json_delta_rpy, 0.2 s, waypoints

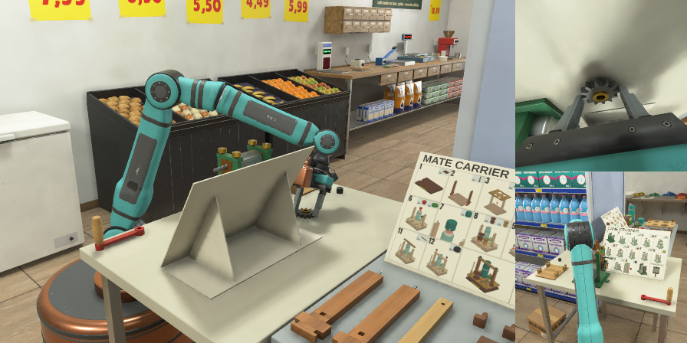R 733 132 839, -8 -47 -88, 98 -18 0, 65. Base. Camera 1225 -1089 1401, -45 83 -31, 88 48 0

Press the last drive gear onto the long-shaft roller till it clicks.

{"arm": {"position": {"x": 0.7, "y": -0.1, "z": 25.5}, "grip": 0.50}, "base": {"forward": 0.0, "left": -0.1, "turn_left": 0.0}}
